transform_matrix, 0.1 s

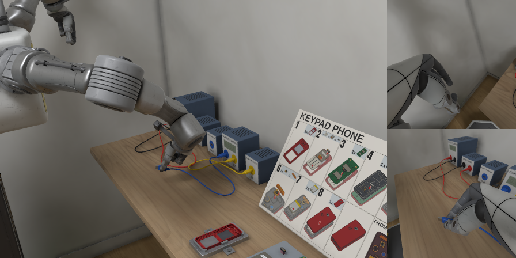R 421 -294 70, -45 36 -82, 72 69 -9, 0, tips 17 40 135, 18 58 136, 7 48 68, -11 46 60. L 287 128 432, 5 -7 -100, -35 -93 4, 10, tips 17 -32 122, 18 -69 123, 7 -47 80, -11 -43 71. Base. Camera 4 -1395 670, 40 83 -38, 88 -46 -8
right matrix: -0.529 0.722 -0.446 0.421 0.630 0.686 0.365 -0.294 0.569 -0.088 -0.817 0.070; gripper: 0.000; thumb: 0.017 0.040 0.135; index: 0.018 0.058 0.136; middle: 0.007 0.048 0.068; ring: -0.011 0.046 0.060
left matrix: 0.934 -0.354 0.053 0.287 -0.350 -0.934 -0.065 0.128 0.073 0.042 -0.996 0.432; gripper: 0.010; thumb: 0.017 -0.032 0.122; index: 0.018 -0.069 0.123; middle: 0.007 -0.047 0.080; ring: -0.011 -0.043 0.071
base: 0.000 0.000 0.000

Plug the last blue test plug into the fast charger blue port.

right matrix: -0.385 0.770 -0.509 0.434 0.684 0.608 0.403 -0.287 0.619 -0.193 -0.761 0.082; thumb: 0.019 0.063 0.126; index: 0.022 0.034 0.125; middle: 0.007 0.047 0.068
left matrix: 0.934 -0.354 0.052 0.288 -0.350 -0.934 -0.066 0.128 0.072 0.044 -0.996 0.432; thumb: 0.017 -0.032 0.123
